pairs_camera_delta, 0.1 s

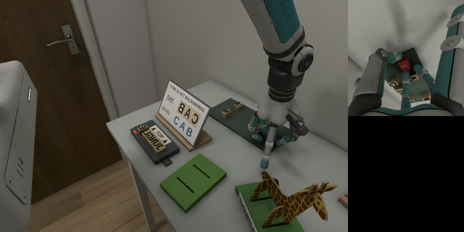R 284 64 621, 11 77 63, -70 -39 60, 39, tips 0 -28 147, 113 -37 129, 16 23 146, -16 22 146, -112 -36 129. Base. Camera 482, -7 -79 -61

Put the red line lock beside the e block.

position x=+0 y=+0 z=+0 grip=-4 thumb thumb_x=+0 thumb_y=+3 thumb_z=+0 index index_x=-1 index_y=+0 index_z=+1 middle middle_x=-1 middle_y=-3 middle_z=+0 ring ring_x=+2 ring_y=-2 ring_z=+0 little little_x=+1 little_y=+0 little_z=+0 | base forward=+0 left=+0 turn_left=+0.0
